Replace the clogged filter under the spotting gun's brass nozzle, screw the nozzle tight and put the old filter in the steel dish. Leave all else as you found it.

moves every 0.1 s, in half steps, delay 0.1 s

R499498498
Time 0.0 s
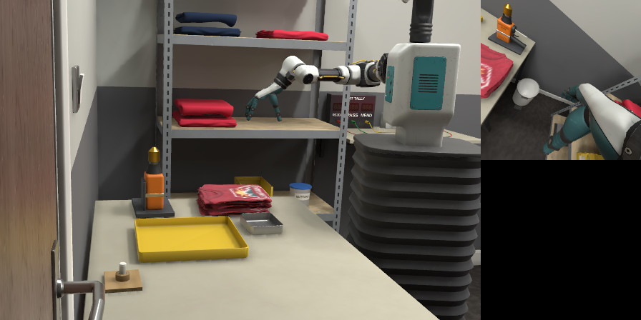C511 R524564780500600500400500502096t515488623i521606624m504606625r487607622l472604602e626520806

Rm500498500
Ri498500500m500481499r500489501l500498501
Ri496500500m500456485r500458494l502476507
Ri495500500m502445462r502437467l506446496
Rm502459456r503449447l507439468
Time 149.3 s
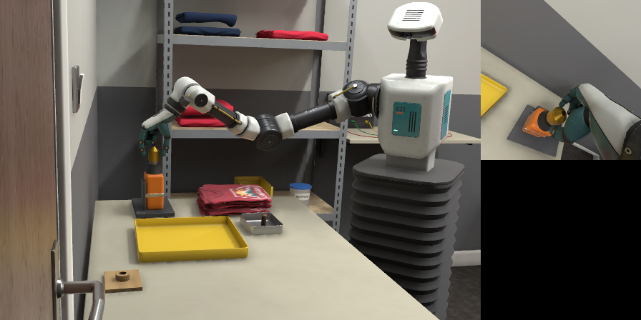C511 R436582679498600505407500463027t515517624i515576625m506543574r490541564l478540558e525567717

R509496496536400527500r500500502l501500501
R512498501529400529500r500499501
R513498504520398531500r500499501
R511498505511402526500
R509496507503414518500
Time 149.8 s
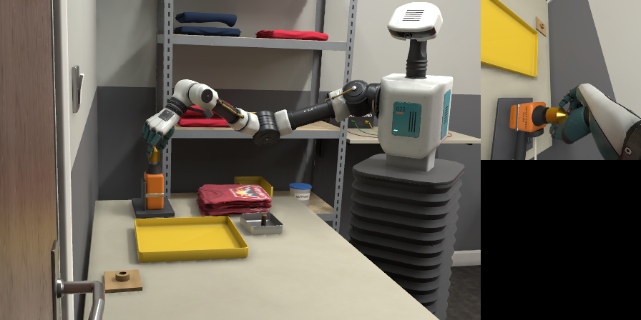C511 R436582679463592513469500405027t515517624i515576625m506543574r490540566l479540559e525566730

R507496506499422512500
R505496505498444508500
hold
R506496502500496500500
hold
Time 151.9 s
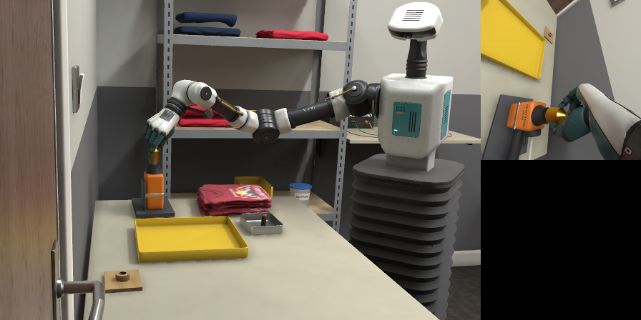C511 R436582679468594515458500409018t514523624i515568625m506543568r490540561l479540555e525566728

R496494501482586476500t502515497i502485496m500500497l500500498
R496496505476584476500t502516496i502484495m500500497r500501497l500501498
R498496508471584479500t502517496m500500497l500501498
R500496508465584484500m500501498
R502496509462584487500r499501499l500501499
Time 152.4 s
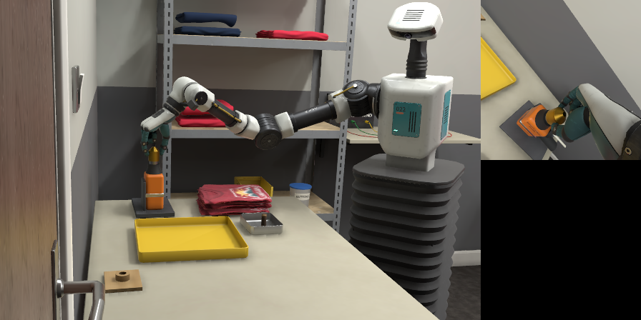C511 R435582679497600506408499460017t514523624i515567625m506543564r491541557l479541552e525567717

R506496510462582493500
R506498510462582502500
R508498508465582507500t503516496m500501499r500502499
R510498507468586512500
R512498503473586513500
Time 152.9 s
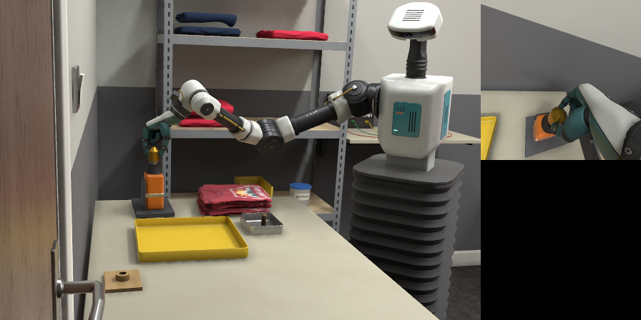C511 R436582680489596474407499538018t515523624i516568625m506545563r490542556l478541551e527572720

R512498501479588515500
R511500499485590515500
R509498496492586512500
R507496496498556508500
R504496499499522502500
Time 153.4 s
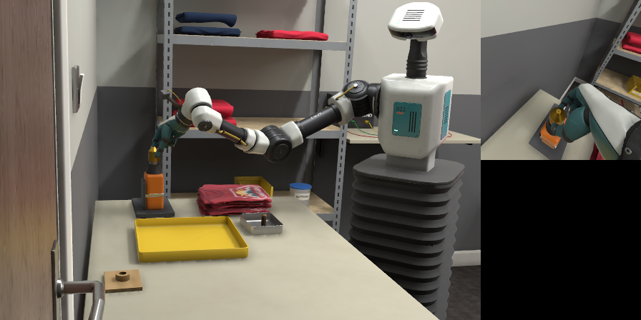C511 R436582680457589482462500593018t515523624i515568625m506545563r490543556l478541551e531575701

R503496503500504500500
hold
Rt502513497i501488497
R504496501500498500500t501505499i501495499
R502496501500494500500t500499500i500501500
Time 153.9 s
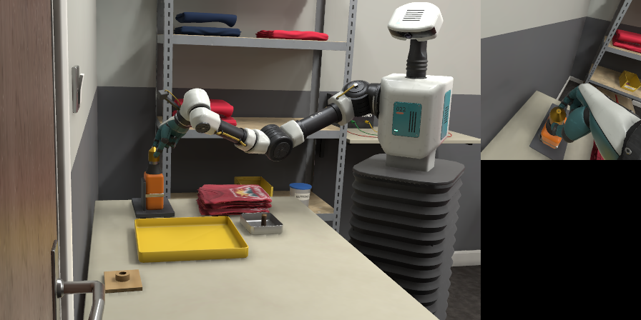C511 R436582680456589484466500594018t515523624i515568625m506545563r490543556l478541551e532573698

R501496502501478498500t500497500i500503500
R501496504501458496500t500495500i500505500
R496496505507432491500i500503500
R495494505513408485500t500498500i500503500m500500501r500499501l500500501
R496490501521402483500i500502500m500499505r500498504
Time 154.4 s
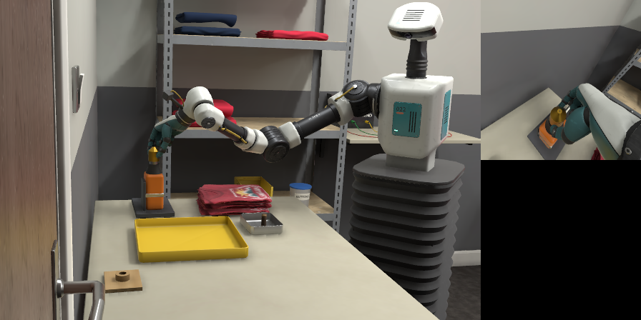C511 R436583680475592471425500566026t515518624i515573625m506545563r490543556l478542551e529576715

R497490497527404485500i500502500m500498507r500499503l501498505
R498492493532408488500m500498508r500499506l500499503
R498492493539410494500i500501500m500500506r500499505l501497504
R500494492541410501500m500500504r500500504l501498503
R505494491543406508500r500500502l501499503
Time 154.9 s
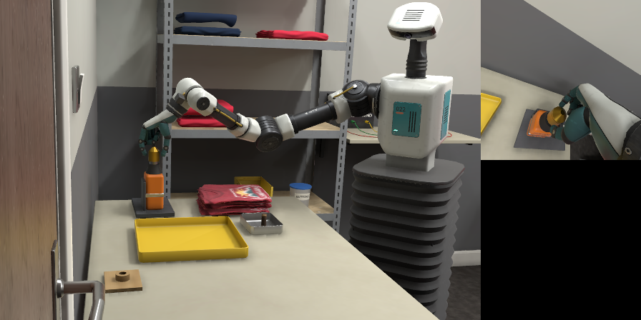C511 R435582679500600496401500483026t515518624i515575625m506543573r490541563l479538557e525568717

R508496494543404518500m500500501r500500502
R509498496537402525500
R510496501531400530500l500500501
R512496503522400531500m500500501r500500501
R512498503513404527500
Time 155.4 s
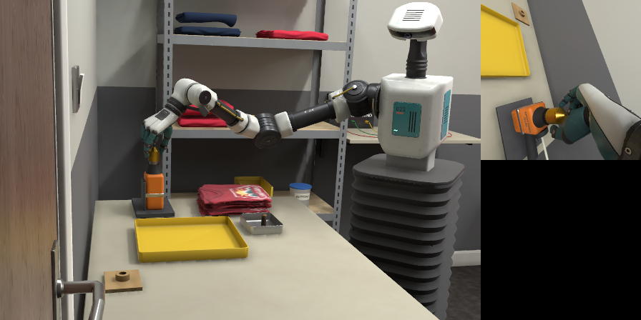C511 R436582679468593516455500411026t515518624i515575625m506543574r490541565l479538559e525567728

R510498507505412520500l500501501
R509496507500420515500
R505496505500448508500
R504496501499480502500
hold
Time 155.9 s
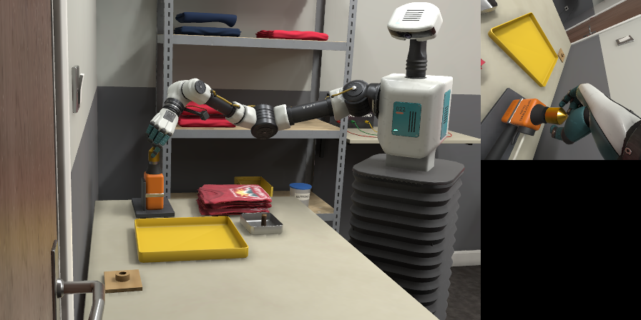C511 R436582679454588495510500401026t515518624i515575625m506543574r490541566l479539560e524561735

hold
Rt501503500i500497500
Rt501501500i500498500
Rt500506500i500495500m500500499r500500499l500500499
Rt500504500m500501500r500499500
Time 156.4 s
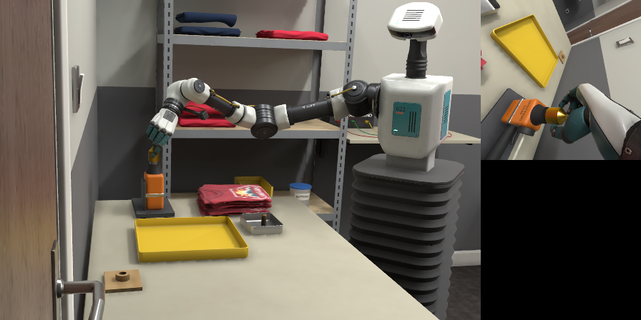C511 R436582679454589495511500401023t515520624i515573625m506543574r490541566l479539560e523561734

Ri500496500
Rt500498500i500496500l501500500
hold
Rt500505499r500501500
Rt501513498i501491498m500500497r500501498l500500498
Rt501519496i502485495r500500497
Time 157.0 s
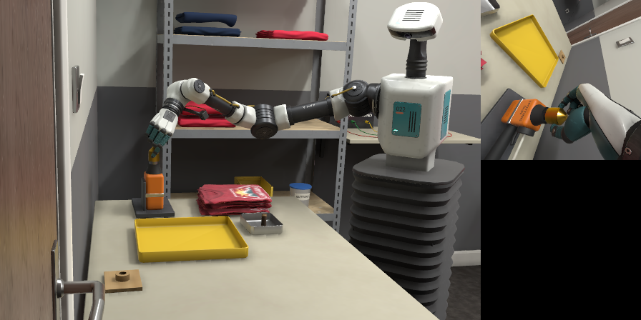C511 R436582679454589495511500401020t515521624i515569625m506544574r490540566l479539559e523561734

R504496501500502500500t501517497m500500497r500500497l500500497
R504496499499528496500t502517496i502484495m500500497r500500497
R502494499498560491500i502484496m500500497r500500497l501501498
R501494498497576487500m500500497r500500497l501501498
R499494498493588479500m500500497r500500497l500501498
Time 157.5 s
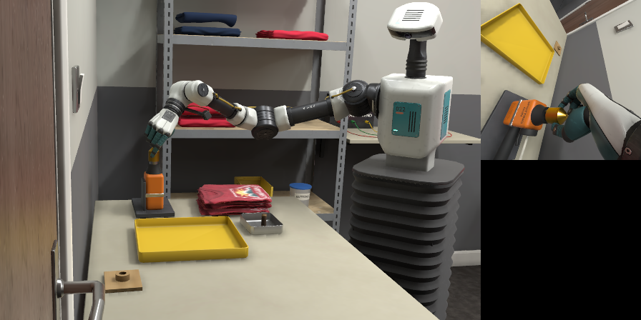C511 R436582679457590504489500401018t514523624i516569625m506544569r490540562l479540556e524563735

R496494499486594475500
R496494501480594474500m500500497r500501497l500500498
R496494505474590474500
R498494508467590478500m500500497l500501498
R501494511461590483500m500501498r499501499
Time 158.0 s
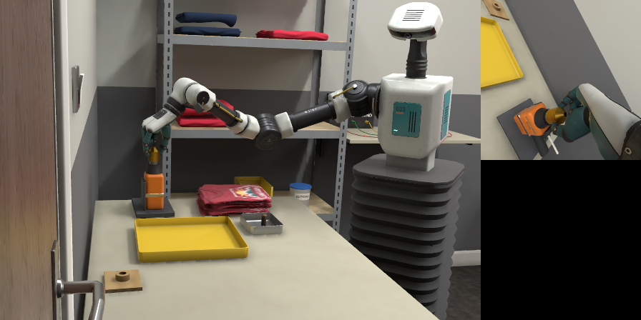C511 R435582679490599513418499443018t515524624i516569625m506544565r491541558l479541553e525567719

R503496511459590490500
R506496510459590497500t503514497i502485496m500501499r499501499l500501499
R508496508462588504500t503509499i501490498r500501499
R509498505464588511500t502506499i500493498
R512498503469590514500r500501500l500499500
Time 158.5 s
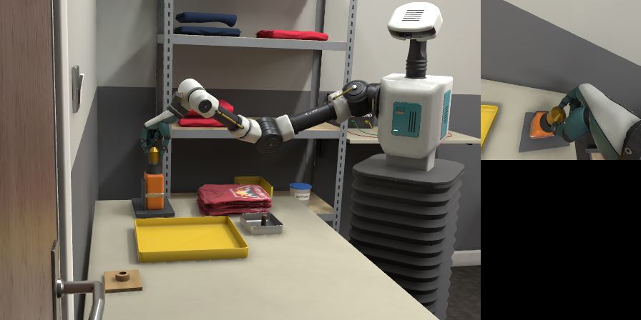C511 R436582680491597476405499532019t514523624i516568625m506545563r490542556l478542551e527573721

R512498501477592516500t503510498i501492498
R509498496483598516500t503512498i501490498
R508498494490586512500t503514497i501489498
R506496493496548507500t504517496i501488497
Rt505518496i502486496
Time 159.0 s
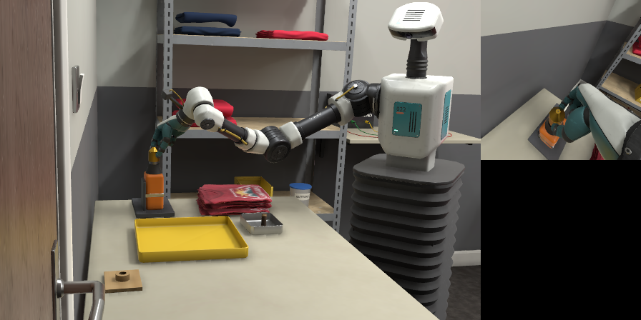C511 R437582680460589479454500589019t513522624i515567625m506545563r490543556l478541551e531575703

R501496502500502500500
hold
R502496501
hold
hold
